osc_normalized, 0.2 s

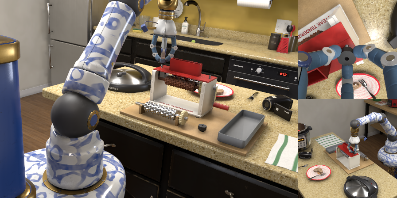R 600 71 185, 1 -1 -100, 87 50 0, 21, tips 0 -19 147, 15 9 146, -17 10 146. Base. Camera -429 -481 438, 81 47 -34, 53 -85 8

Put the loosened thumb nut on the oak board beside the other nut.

[-0.019, -0.012, 0.080, 0.000, 0.001, 0.014, 0.91, 0.000, 0.000, 0.000, 0.000, 0.000, 0.000, 0.000, 0.000, 0.000, 0.000, 0.000, 0.000]
